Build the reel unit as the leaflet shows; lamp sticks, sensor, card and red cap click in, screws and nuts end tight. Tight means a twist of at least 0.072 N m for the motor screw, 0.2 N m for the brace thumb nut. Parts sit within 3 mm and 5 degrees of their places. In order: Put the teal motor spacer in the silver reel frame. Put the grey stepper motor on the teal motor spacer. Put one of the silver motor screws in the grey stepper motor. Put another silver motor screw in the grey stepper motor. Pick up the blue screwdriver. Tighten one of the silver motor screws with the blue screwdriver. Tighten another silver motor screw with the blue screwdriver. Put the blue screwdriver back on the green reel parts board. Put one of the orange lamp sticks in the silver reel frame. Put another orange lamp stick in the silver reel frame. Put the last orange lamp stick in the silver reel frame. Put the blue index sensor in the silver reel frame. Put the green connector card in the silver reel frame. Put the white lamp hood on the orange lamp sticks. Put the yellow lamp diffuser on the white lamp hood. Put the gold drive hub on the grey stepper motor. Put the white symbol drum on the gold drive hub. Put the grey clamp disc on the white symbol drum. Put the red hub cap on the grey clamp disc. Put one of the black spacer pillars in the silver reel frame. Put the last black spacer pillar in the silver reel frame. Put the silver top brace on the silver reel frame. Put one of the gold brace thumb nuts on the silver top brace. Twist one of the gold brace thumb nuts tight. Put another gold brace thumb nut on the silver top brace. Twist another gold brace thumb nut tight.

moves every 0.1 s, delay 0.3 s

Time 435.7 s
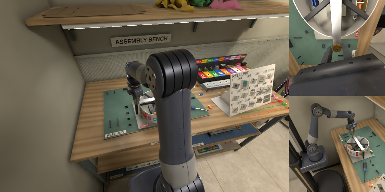C544 R491635378501600500549500413034e518538308

R501499499500504500500
R500498499500511501500
R500498498500512501500
R501498499500507500500
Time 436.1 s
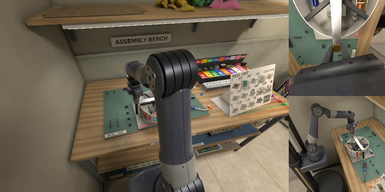C544 R491635378501600500550500413026e518538308

R501498499
hold
hold
R501498499500506500500
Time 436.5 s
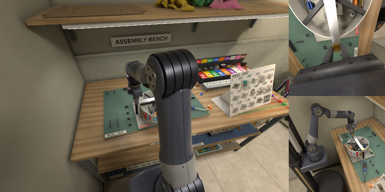C544 R491635378500600500538500408026e518538308

R501498499500511500500
R501498499500514500500
R501498499500513500500
R501498499500508500500
hold
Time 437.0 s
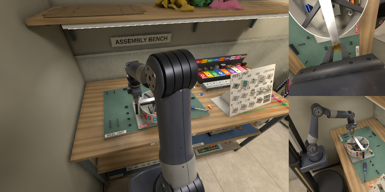C544 R491635378501600500529500404025e518538308

hold
R501498499500507500500
R501498499500512500500
R501498499500509500500
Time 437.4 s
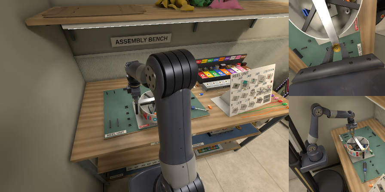C544 R491635378501600500520500402025e518538308

hold
hold
R501498498500501500511
hold
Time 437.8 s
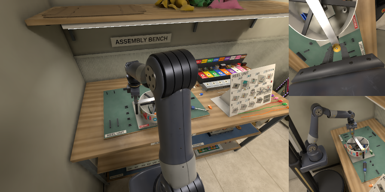C544 R491635378501600500509500400025e518538308

hold
hold
R501500500
hold
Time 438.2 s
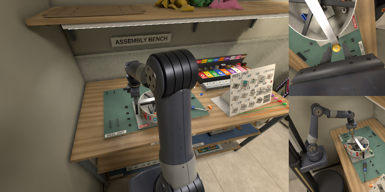C544 R491634378501600500508500400036e518537308

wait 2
R501490499
R501479498
R502469493
R504465485500500500534
R508469471
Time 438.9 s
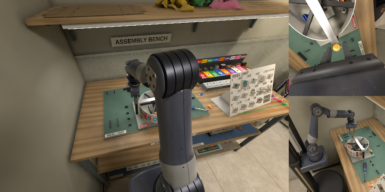C544 R491632378501600500508500400036e518537308

R512475457
R514478451
R513479451
R512482456
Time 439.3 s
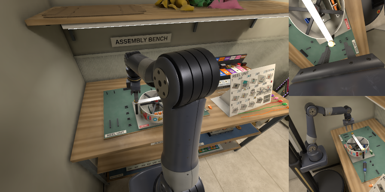C544 R493619369501600500508500400051e522533298

R510486463
R507497475
R504507487
R502508495
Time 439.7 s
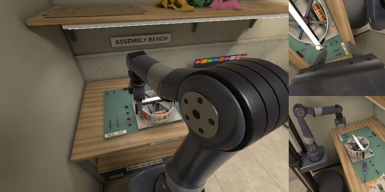C544 R498611350501600501508501400070e529528278

hold
hold
hold
hold
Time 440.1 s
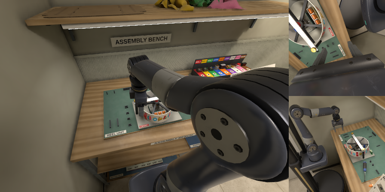C544 R499612344501600500508500400070e532527271

hold
hold
hold
hold
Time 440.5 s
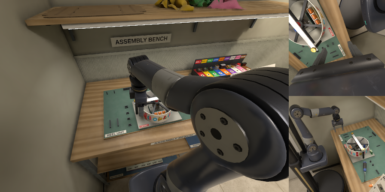C544 R499612344501600500508500400070e532528271

hold
hold
hold
hold
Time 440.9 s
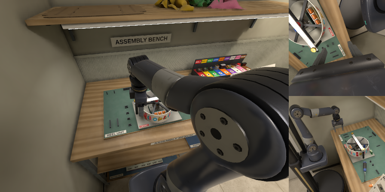C544 R499612344501600500508500400070e532528271

done
